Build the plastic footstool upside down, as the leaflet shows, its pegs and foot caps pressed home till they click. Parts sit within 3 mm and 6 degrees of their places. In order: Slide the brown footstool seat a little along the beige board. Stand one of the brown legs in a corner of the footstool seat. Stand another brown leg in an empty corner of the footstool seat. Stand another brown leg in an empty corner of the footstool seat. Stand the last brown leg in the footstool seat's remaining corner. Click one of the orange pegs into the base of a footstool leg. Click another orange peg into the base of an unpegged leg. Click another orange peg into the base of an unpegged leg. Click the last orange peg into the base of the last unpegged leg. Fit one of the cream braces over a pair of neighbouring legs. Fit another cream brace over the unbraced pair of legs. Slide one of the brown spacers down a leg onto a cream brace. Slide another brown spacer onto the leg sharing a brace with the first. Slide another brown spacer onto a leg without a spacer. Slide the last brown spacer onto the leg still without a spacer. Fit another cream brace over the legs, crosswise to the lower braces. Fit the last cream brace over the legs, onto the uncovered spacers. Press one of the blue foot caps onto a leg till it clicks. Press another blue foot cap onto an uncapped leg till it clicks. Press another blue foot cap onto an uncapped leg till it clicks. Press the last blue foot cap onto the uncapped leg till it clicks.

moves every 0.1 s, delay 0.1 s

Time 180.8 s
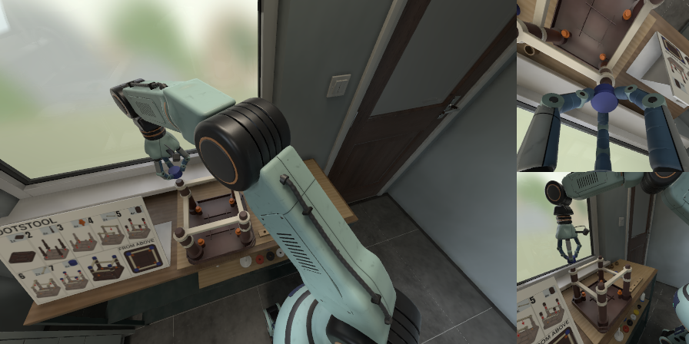C549 R423611354500600500404500472033t500478645i523514646m478513646e491539301

hold
Rt500529483i461479471
R500502500
R500509500
R501517500499500499500
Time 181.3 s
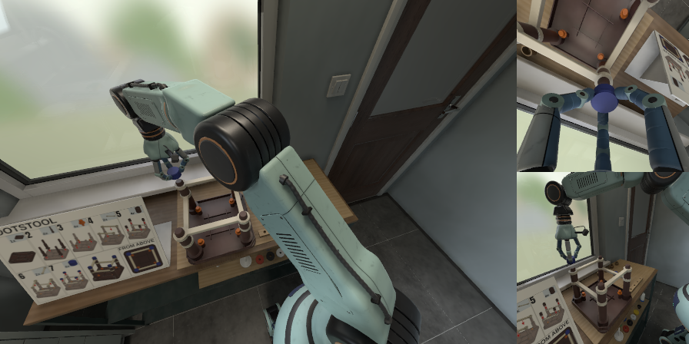C549 R423612354499600499404499472033t500478645i522514646m478513646e491539302

R501518499
R500516500
R500513500m538479471
R501512500
R500511500
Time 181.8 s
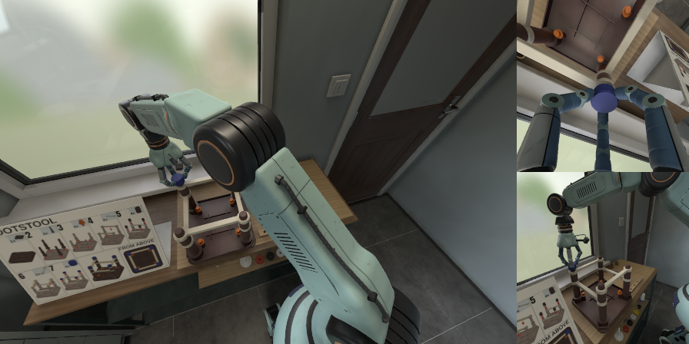C549 R423621354500600498404500472033t500478645i522514646m478513646e490541303

R500511500
R500512499
R500515499
Rt500529483i463477473m537478472
R500513500
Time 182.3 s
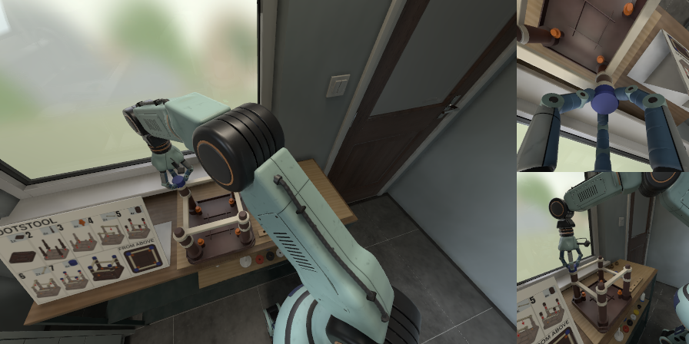C549 R423623354500600499404499472032t500479645i522514645m478512645e489541303

hold
hold
R499505500
R499498500
R499497501
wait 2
